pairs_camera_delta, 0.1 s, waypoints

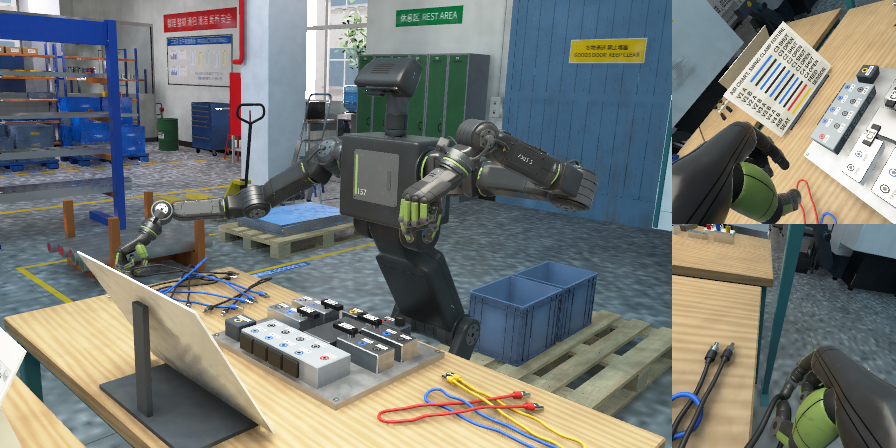R -613 157 1845, 13 98 -18, -93 6 -37, 0, tips 18 36 106, 19 52 108, 6 45 63, -10 42 57, -22 41 51. L 165 22 1219, -3 97 22, 94 -5 33, 14, tips 15 -26 124, 15 -67 125, 6 -44 74, -10 -40 66, -21 -39 59. Base. Camera 612, 3 -97 -23

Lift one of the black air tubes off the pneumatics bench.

R: position x=+15 y=-28 z=-10 grip=+1 thumb thumb_x=+0 thumb_y=+6 thumb_z=-3 index index_x=+2 index_y=-7 index_z=-4 middle middle_x=+0 middle_y=+0 middle_z=+0 ring ring_x=+0 ring_y=+1 ring_z=-1 little little_x=+1 little_y=-1 little_z=+1 | L: position x=+1 y=+0 z=+1 rotation rx=-0.2 ry=-0.4 rz=+0.0 grip=-1 thumb thumb_x=+1 thumb_y=-1 thumb_z=-1 index index_x=+0 index_y=+0 index_z=+0 middle middle_x=+0 middle_y=+0 middle_z=-1 ring ring_x=+0 ring_y=+0 ring_z=+0 little little_x=+0 little_y=+0 little_z=-1 | base forward=-1 left=+1 turn_left=+0.0
